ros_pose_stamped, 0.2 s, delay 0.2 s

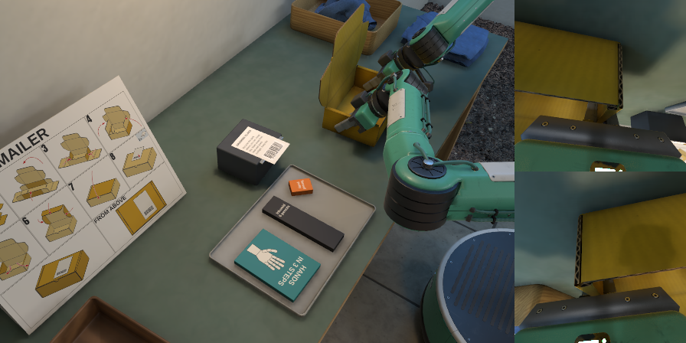R 677 -37 21, 59 5 -81, -8 100 0, 9. L 658 172 30, 62 5 -78, -8 100 0, 10. Base. Camera 335 1044 838, 37 -56 -74, -82 -57 1
right_pose: {position: {x: 0.6771, y: -0.0375, z: 0.0213}, orientation: {x: -0.039, y: 0.949, z: 0.014, w: 0.311}}
right_gripper: {position: 0.0093}
left_pose: {position: {x: 0.6577, y: 0.1716, z: 0.0298}, orientation: {x: -0.036, y: 0.943, z: 0.014, w: 0.330}}
left_gripper: {position: 0.0097}
base: {forward: 0.0000, left: 0.0000, turn_left: 0.000}

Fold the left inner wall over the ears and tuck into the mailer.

right_pose: {position: {x: 0.6778, y: -0.0379, z: -0.0013}, orientation: {x: -0.043, y: 0.946, z: 0.017, w: 0.322}}
right_gripper: {position: 0.0075}
left_pose: {position: {x: 0.6577, y: 0.1710, z: 0.0017}, orientation: {x: -0.036, y: 0.944, z: 0.012, w: 0.328}}
left_gripper: {position: 0.0074}
